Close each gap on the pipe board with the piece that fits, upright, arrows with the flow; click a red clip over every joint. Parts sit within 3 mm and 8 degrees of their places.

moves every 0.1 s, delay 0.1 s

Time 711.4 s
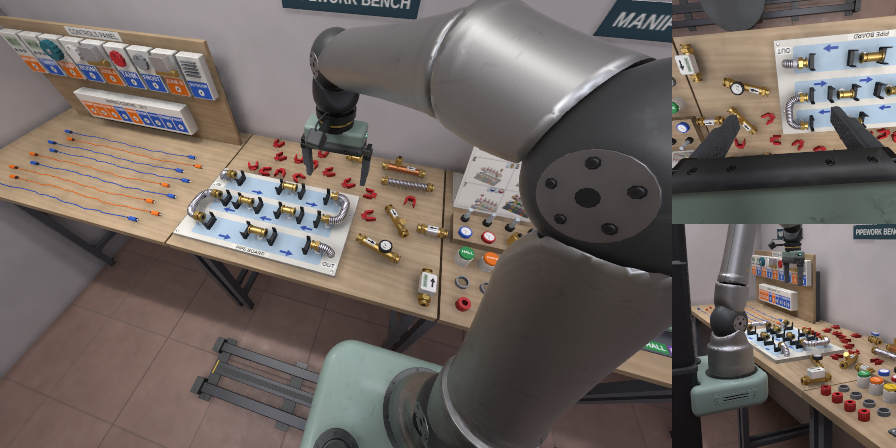C553 R500600350500600500404500527110e538524270

hold
R503495501500501500500
R508487502500504500500
R520491504501512498500
R535503507502523497460
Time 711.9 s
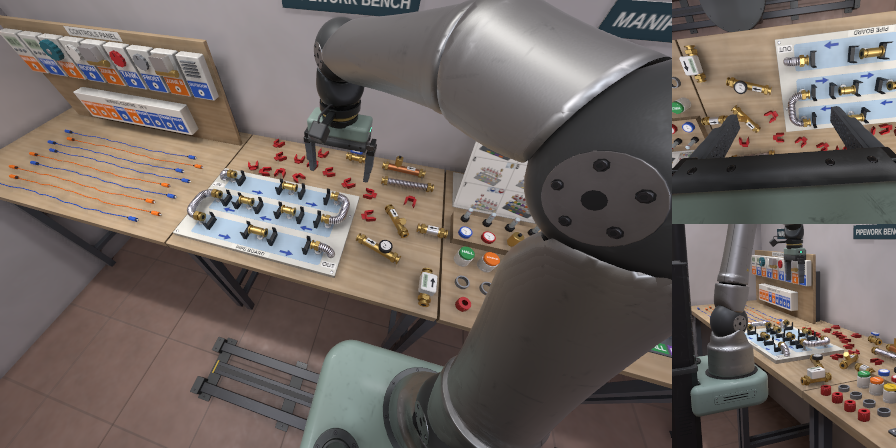C553 R503597351500600500405500532110e539523270

R546518509502529496460
R550529510502529496467
R549537510502527497500
R548540510502525497500
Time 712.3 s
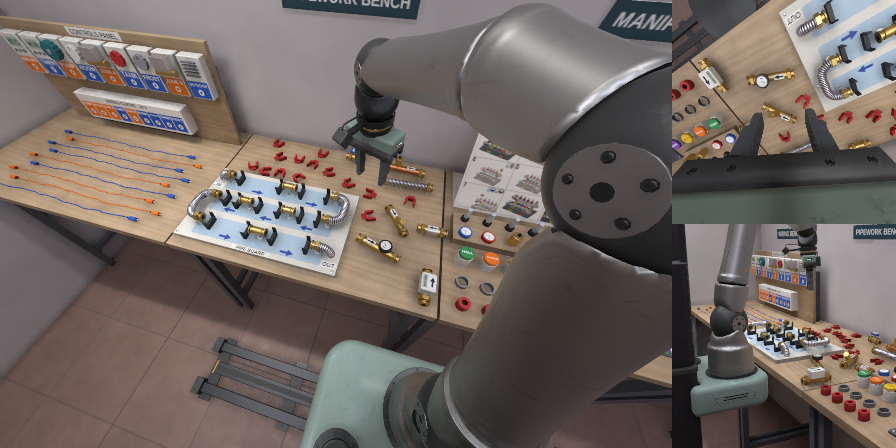C553 R523607355506600502427504568047e541523269

R547541510502523497500
R546541509502521497500
R545541509502521497500
R545542509502521497500
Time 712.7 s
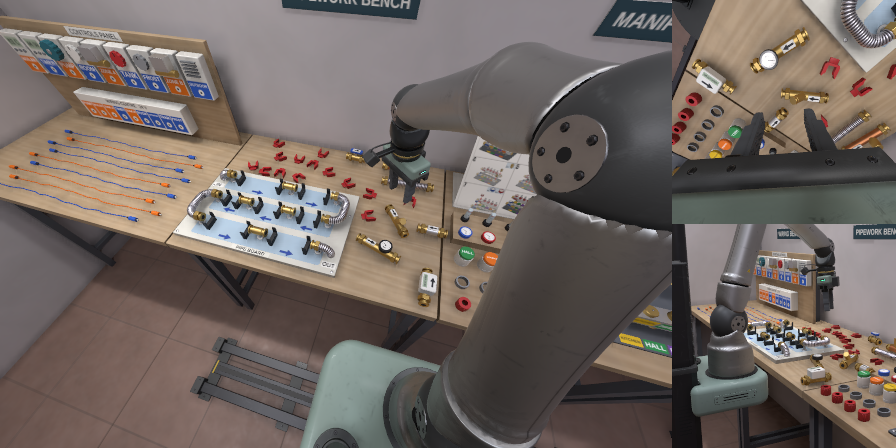C553 R544625359511599501456504589047e544526277

R545543509502521496500
R545543509502522496500
R545542509502524497500
R545541509502527497500
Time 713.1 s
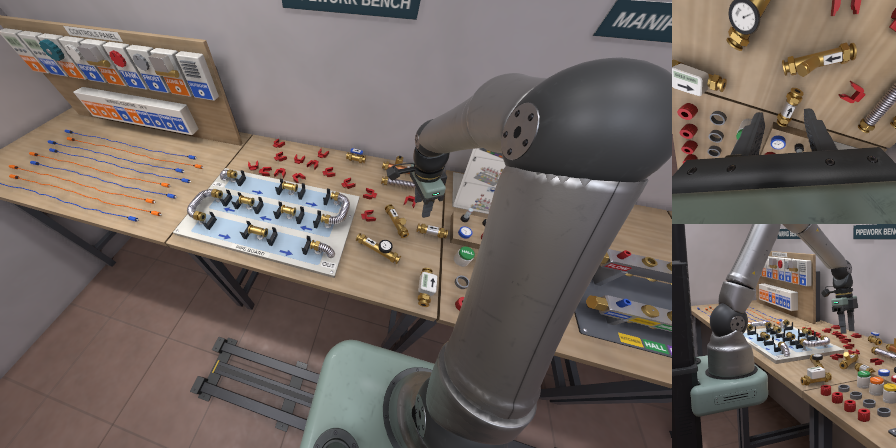C553 R564644363516599499489503599047e547532290

R539534508502526496500
R529524506502521497500
R517512504502513498500
R507504501501506499500
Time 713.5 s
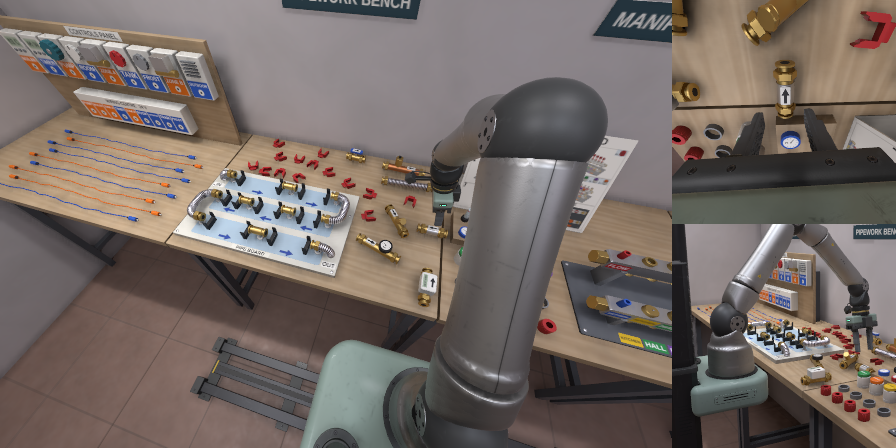C553 R580658366519598495524501597047e550540303

hold
hold
R499503500
R499517500
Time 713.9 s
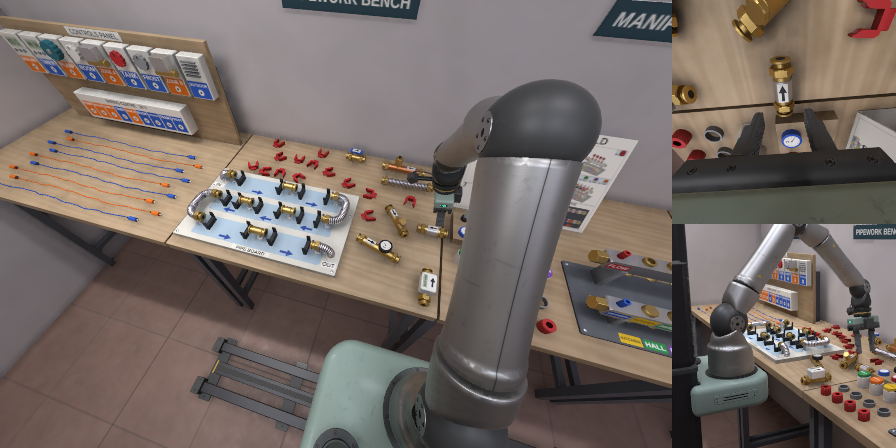C553 R581658367520598495527500596047e551541304

R500532500
R500537500500501500500
R500533500
R500525500
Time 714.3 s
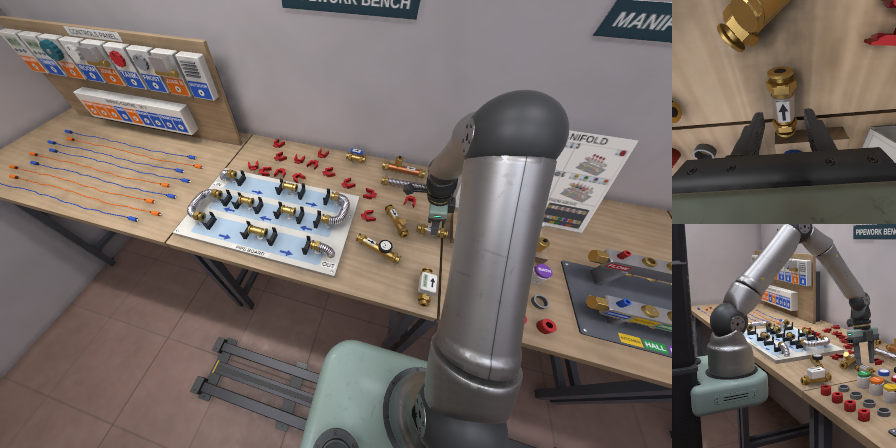C553 R580672367520598494528500596047e551547310

R500517500
R500509500
hold
hold
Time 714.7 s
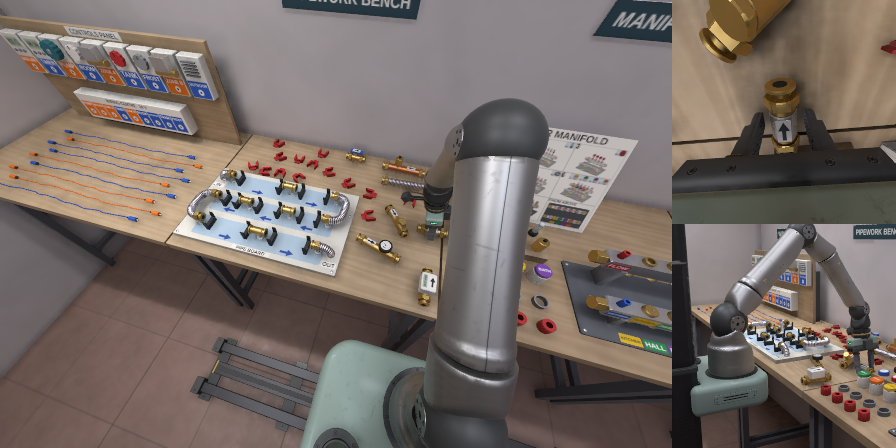C553 R581678367520598494528500596047e551551314

R500500500500500500460
R500500500500500500460
R500500500500500500462
hold
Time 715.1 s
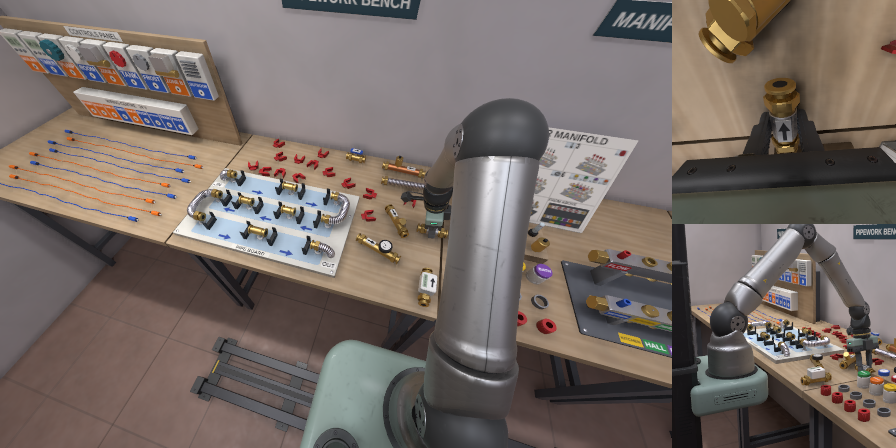C553 R581678367520598494528500596029e551551314

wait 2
R500491500
R499482500
R496472500e500485485
R491466500e497483482
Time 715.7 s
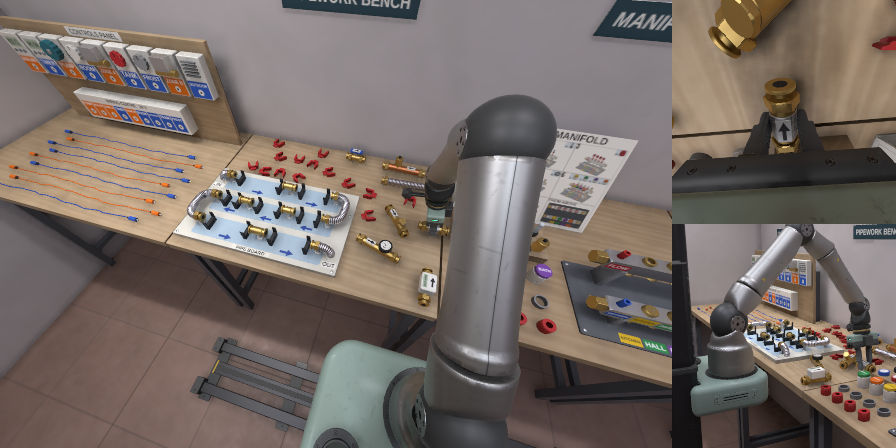C553 R580673367520598495528500596029e551549312

R477464502e489482482
R461466504e482484484
R449471505e477488486
R443477505e476493489
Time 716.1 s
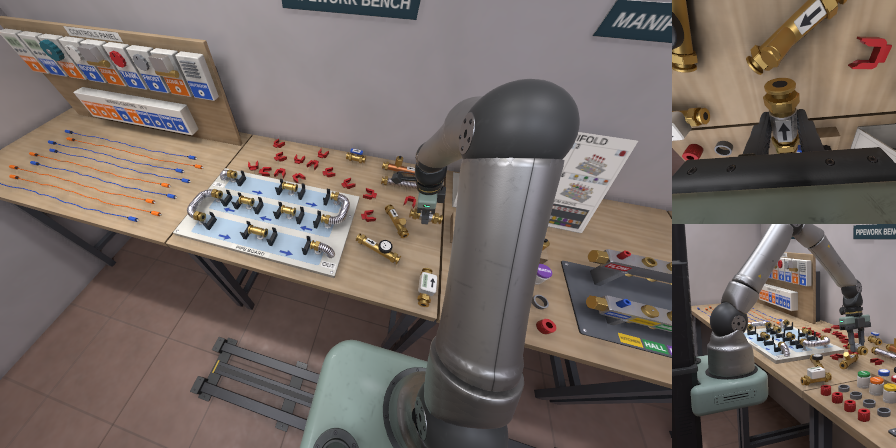C553 R567658368520598495528500596029e546541304

R439483506e476496493
R438487506
R437490506
R436493506
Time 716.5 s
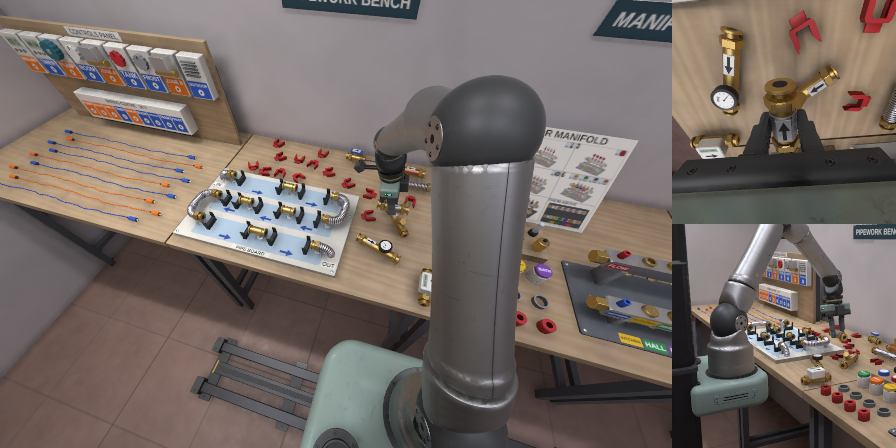C553 R540651370520598495528500596029e535539301

R436496506500499500500
R436497505
R437500505
R437503506
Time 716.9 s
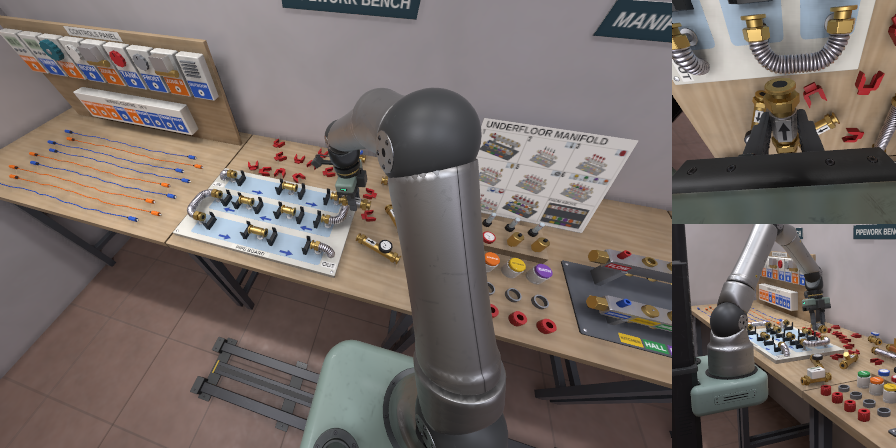C553 R511649372520598495527500596029e523542302

R437506506
R439508505
R450510504
R464510504
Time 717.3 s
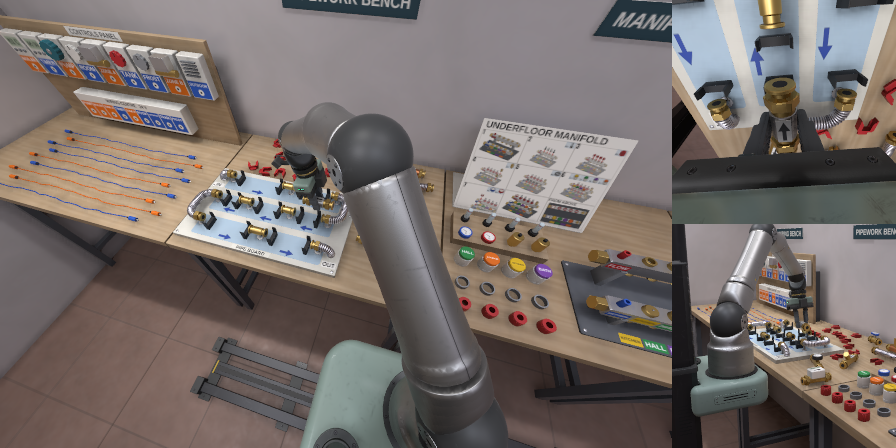C553 R484652375520598494527500596029e510551306

R482506502
R495501500
hold
hold
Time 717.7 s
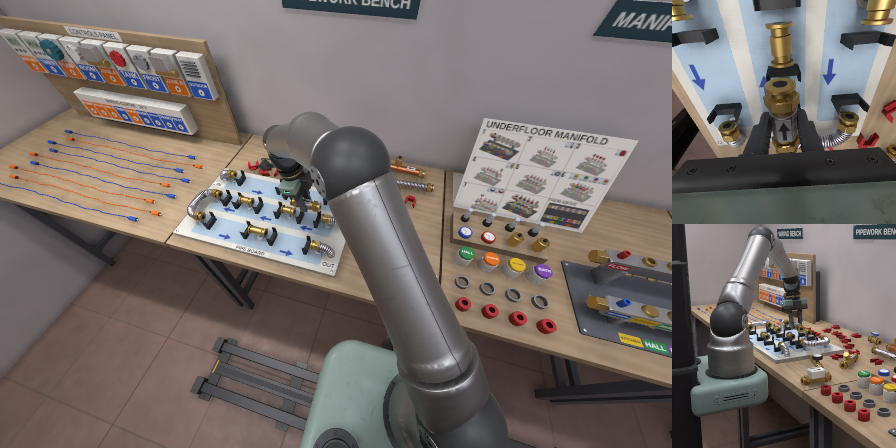C553 R477655375520598495527500596029e505556308

R502507501499500497500
R503514501498500494500
R502515501e496512508
R500511500
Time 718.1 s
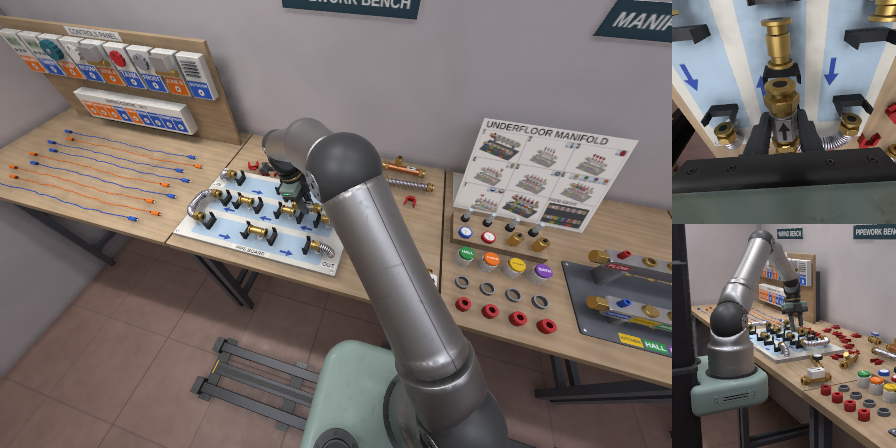C553 R478659376525596493527500596029e503559309

R500506500
R500504500
R499502500
R497501501
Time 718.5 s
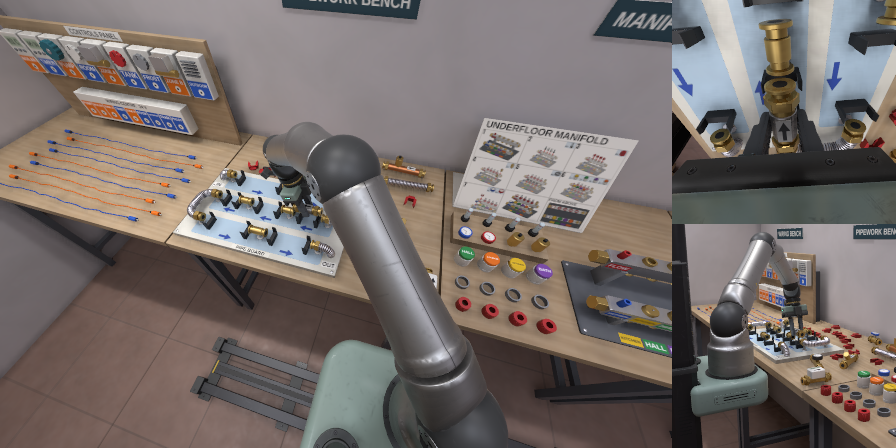C553 R478662376525596493527500596029e503561311

R497501501500500503500
R499503500501500506500
R499507500
R500511499501500501500
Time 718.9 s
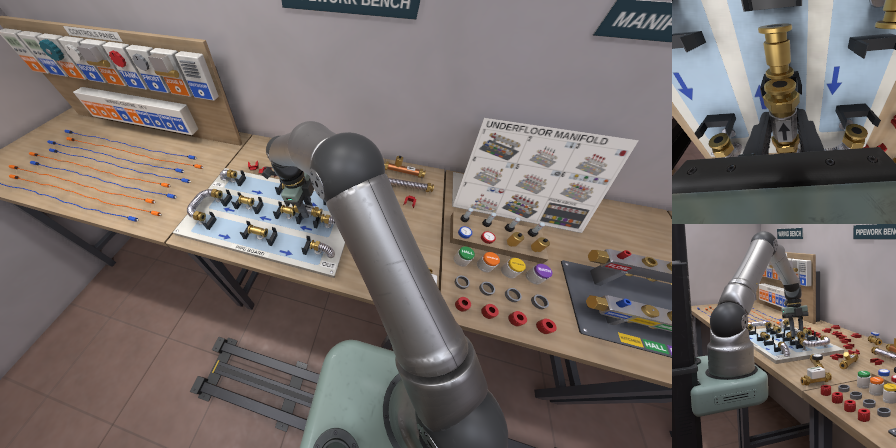C553 R477663376520598494527500596029e504561311

R500513500
R500510500
R500506500
R500503499
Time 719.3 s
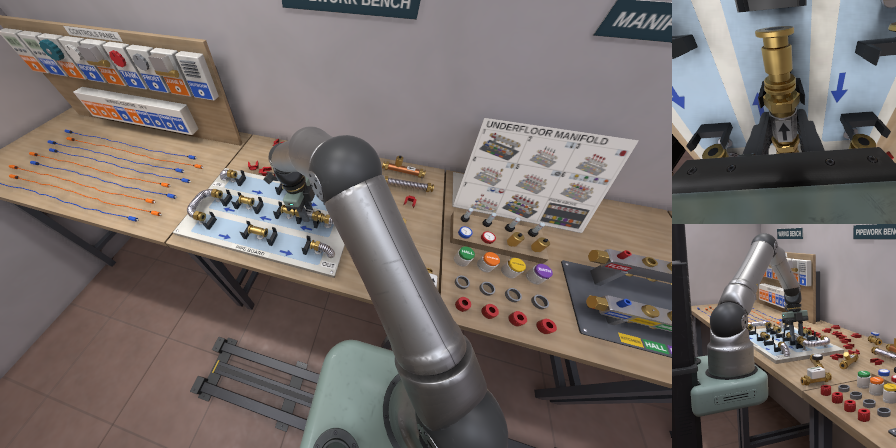C553 R477668376520598494527500596029e503562312

hold
R500500500
hold
hold
R500500500500500500510
R500500500500500500509
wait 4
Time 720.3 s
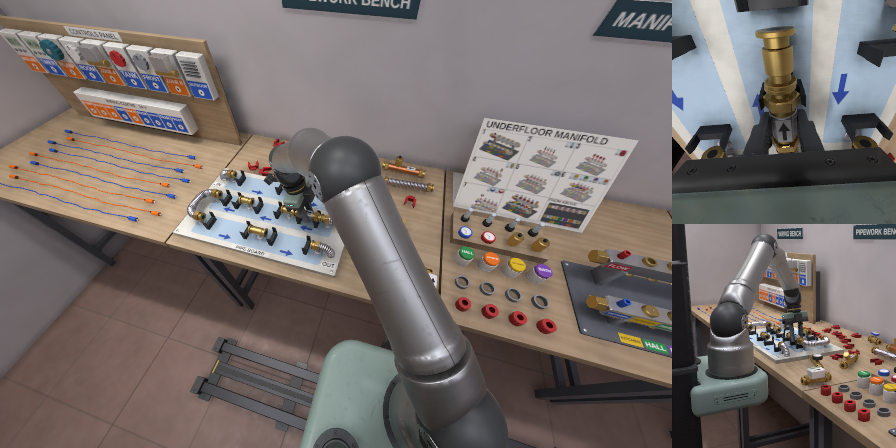C553 R477669376520598495527500596029e503563313

hold
hold
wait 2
R500492500
R500483500
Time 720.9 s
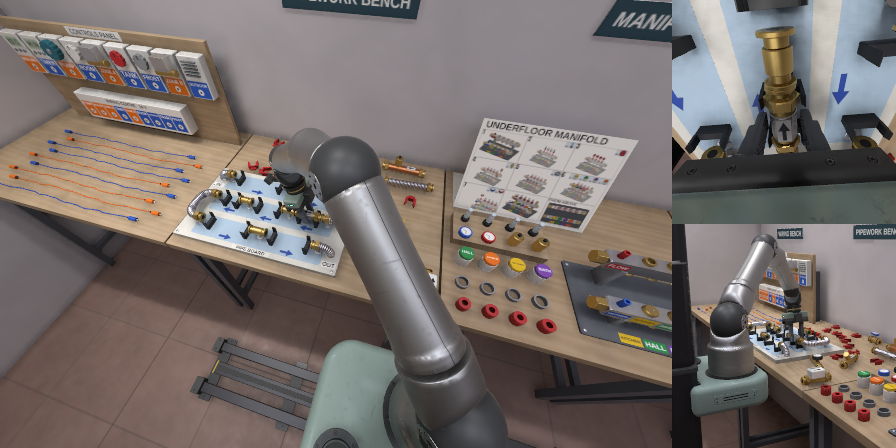C553 R477669376520598494527500596038e503563313

R502472500
R508466500500502501505
R524465500501510502500
R540468501502518503500
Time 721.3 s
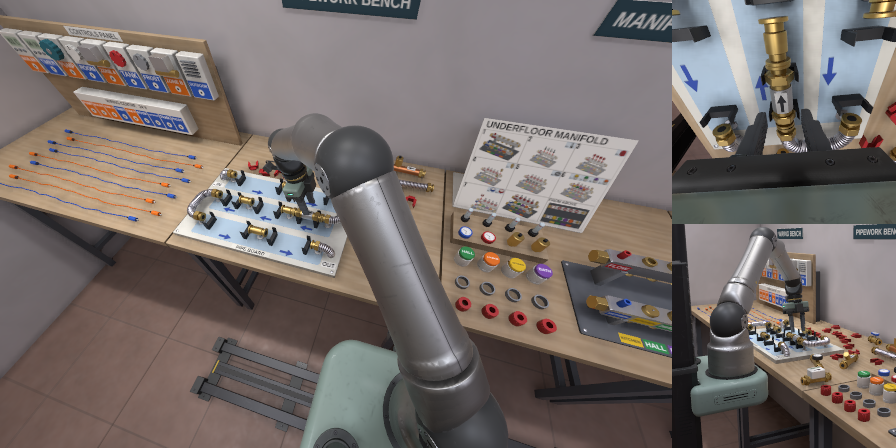C553 R480656376519598494530500595043e506557309

R552477502503521503500
R560487501503522503500
R564496501503522503500
R564502501503521503500
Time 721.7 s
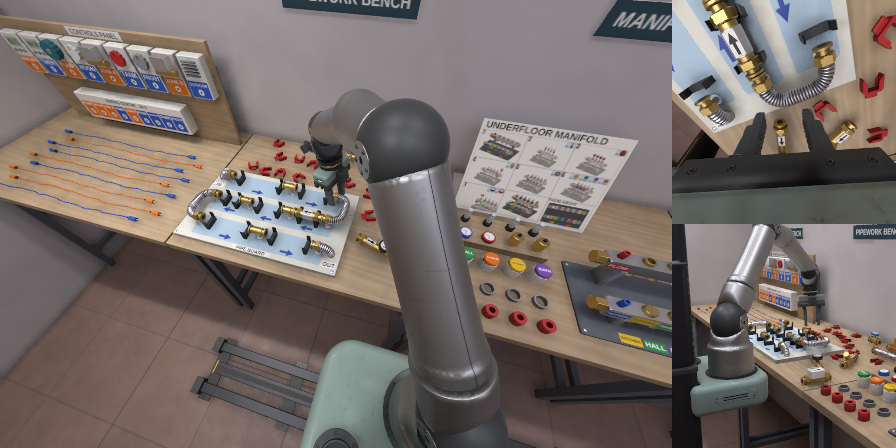C553 R504647377512599494559498581043e518546304

R563507501503521503500e530491499
R563510501503521503500
R563515501503521503500
R559517502504522504500
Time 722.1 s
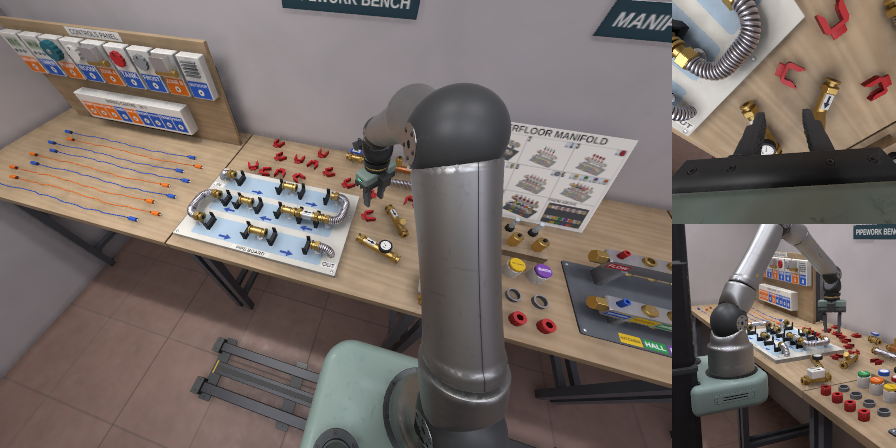C553 R533651377505600496582498557043e531542304

R548517501503521503500
R534515500502517502500
R517509500502509501500
R506503500
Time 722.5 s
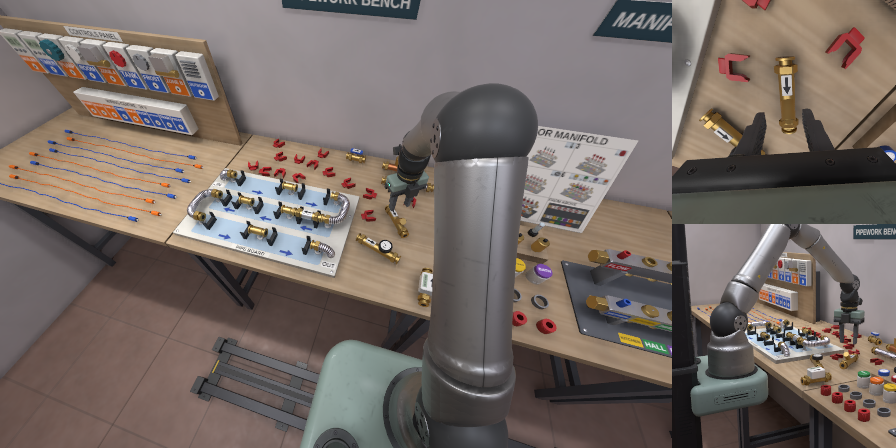C553 R552658377500600499595500531043e539544307

hold
hold
R500517500
R500534500
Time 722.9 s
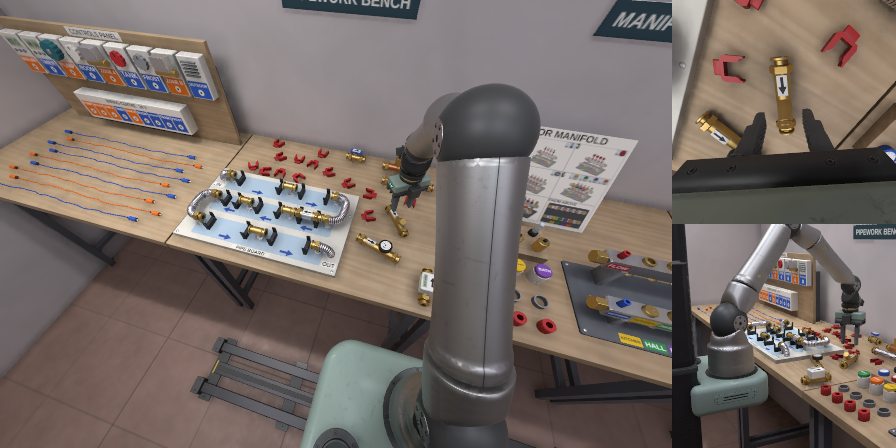C553 R552659378500600500595500531043e540544307

R499538500
R499533500
R500525500
R501518500
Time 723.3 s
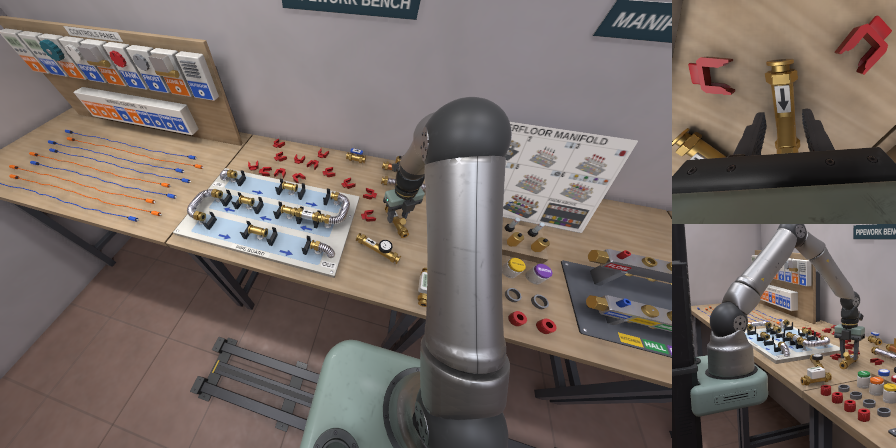C553 R552675377500600500595500531043e540551314

R500509500
hold
hold
R500500500500500500460
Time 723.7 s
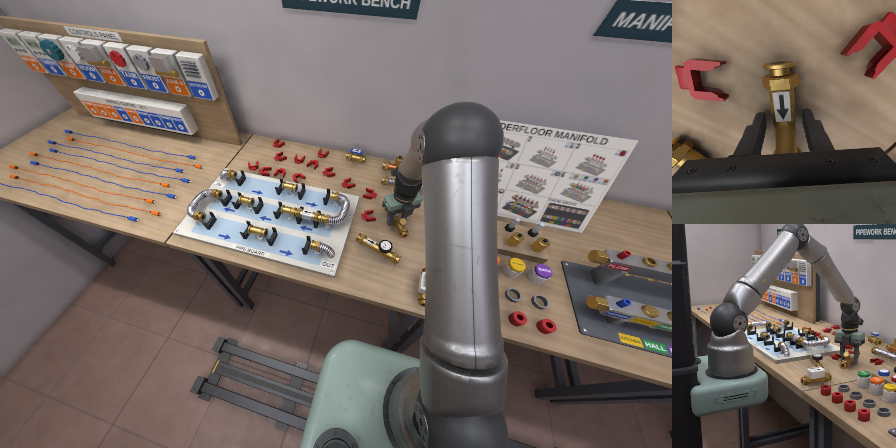C553 R552678377500600500595500531043e540553317

R500500500500500500460
R500500500500500500469
hold
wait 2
R500490500
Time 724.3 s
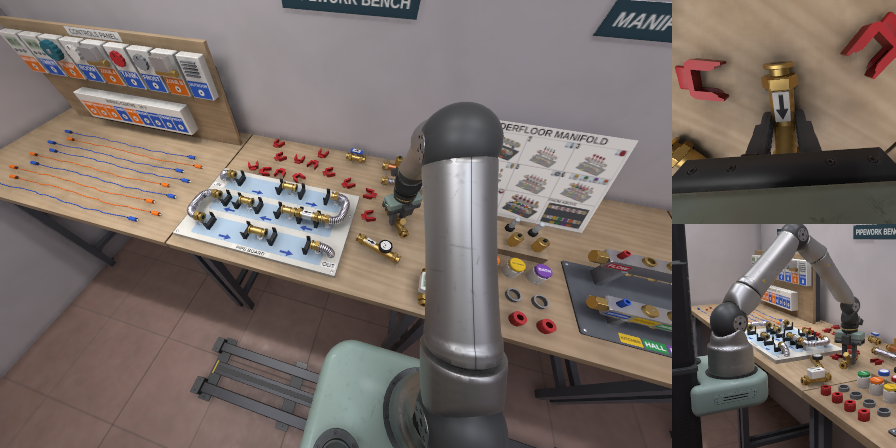C553 R552678377500600500595500531025e540553317

R499480500
R495471502500498500500
R488465505500495500500
R473462510500488500500e494487486
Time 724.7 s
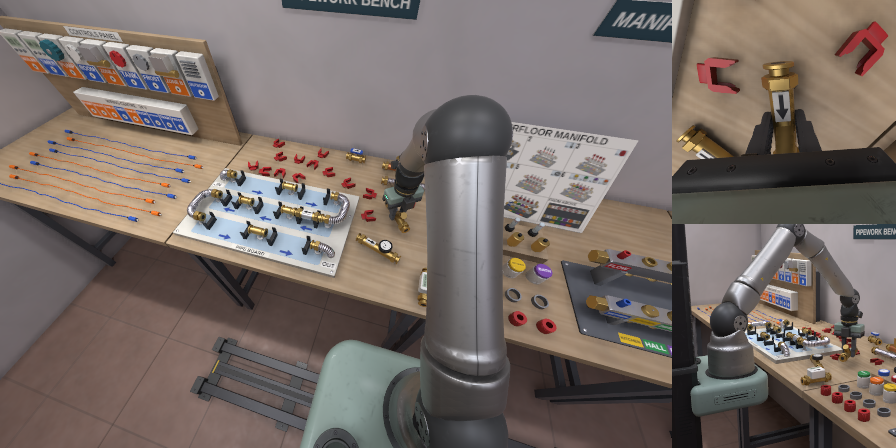C553 R550669378500600500594500533025e539550313

R458463514500481500500
R449469518500479500500
R444476520500479500500
R443484521500480500500
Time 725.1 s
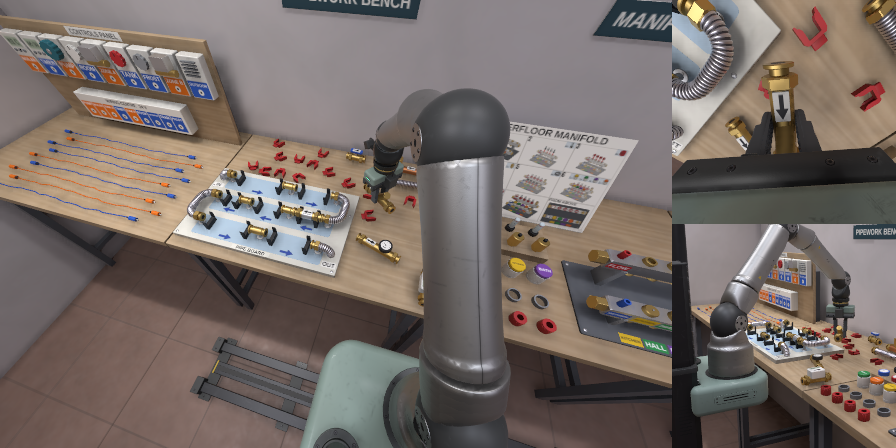C553 R531654385500600500581500558025e534546309

R442489521500481500500
R441493520500480500500
R441496520500480501500
R442502521500479501500
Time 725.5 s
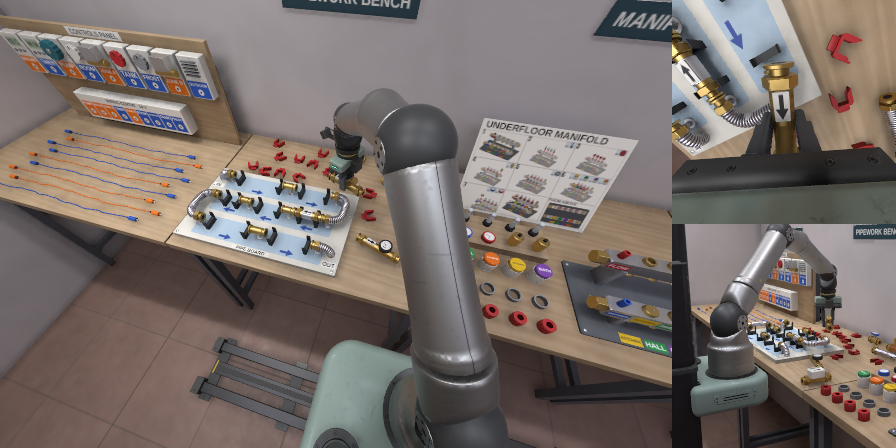C553 R505650394500600500560500580025e525552313

R444507520500478500500
R453510516500480500500
R467510512501484501500
R484506507501491501500
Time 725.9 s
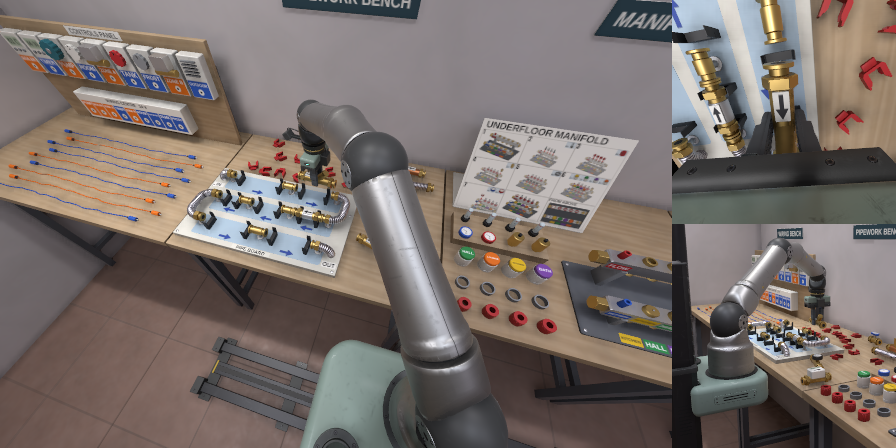C553 R483653401500600499532501595025e515567321

hold
hold
R500498500500500500500
R500499500
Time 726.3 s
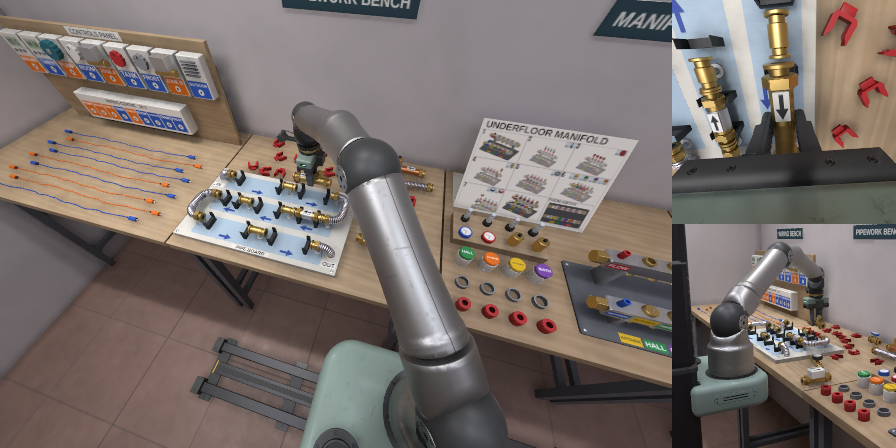C553 R480655403500600500527500596025e513570322

R500500499500500499500
R501506499499500497500
R502513499499500496500
R501514500499500497500
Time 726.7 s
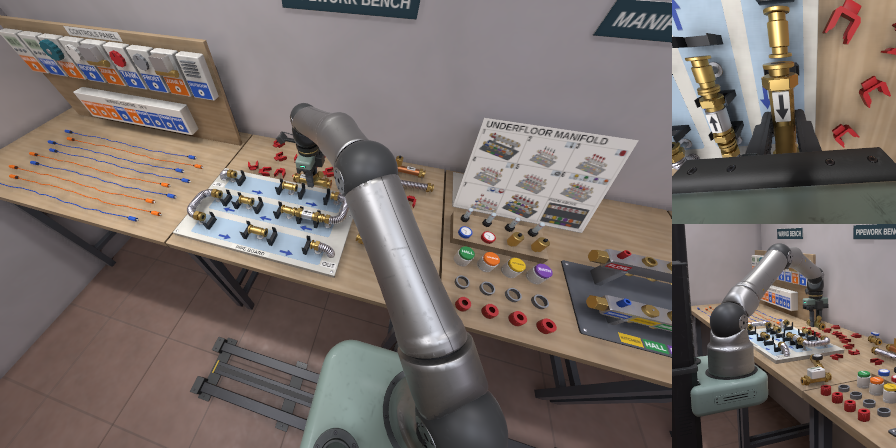C553 R480657402503600499527501596025e512572323

R501510500
R501507500
R500504500
R498501500
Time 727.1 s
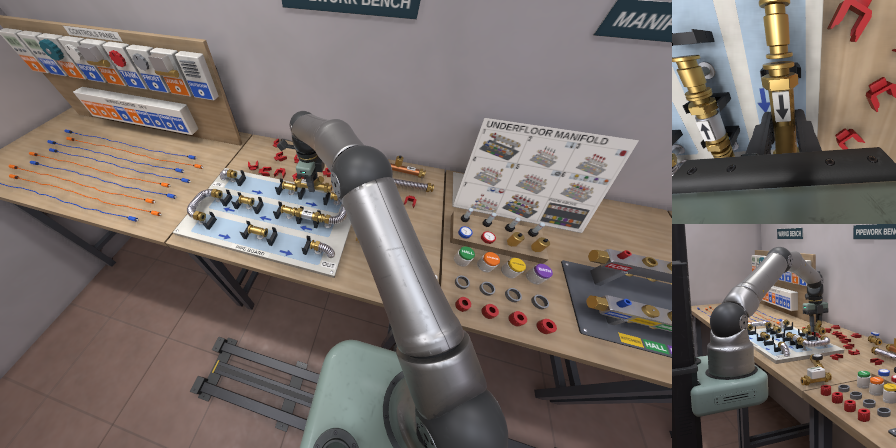C553 R480662402504600498527501596025e511575324

R497500501
R498501501501500502500
R499503500502500504500
R499507500501500504500
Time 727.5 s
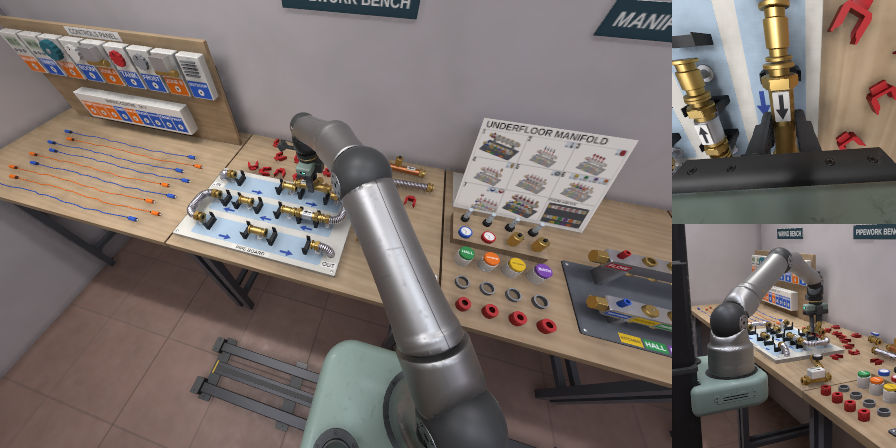C553 R480663403502600499527500596025e511575324

R500510500
R500512499
R500510499
R500506500
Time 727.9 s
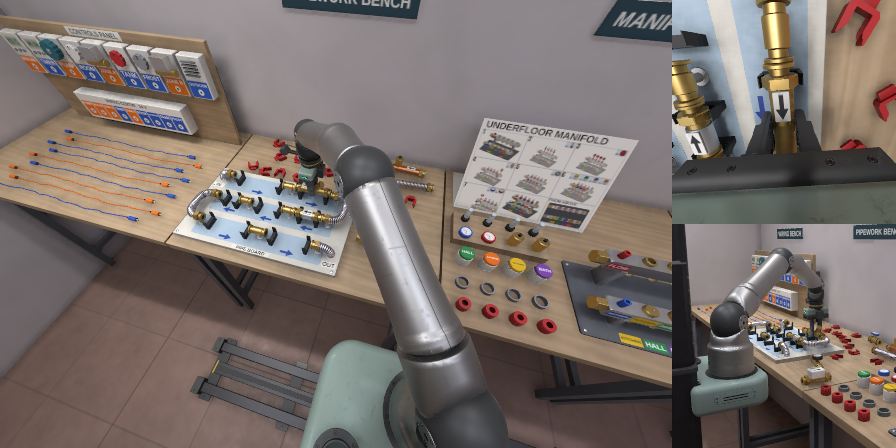C553 R480667403500600499527501596026e512575325

R500503500
hold
hold
R500501500500500500510
hold
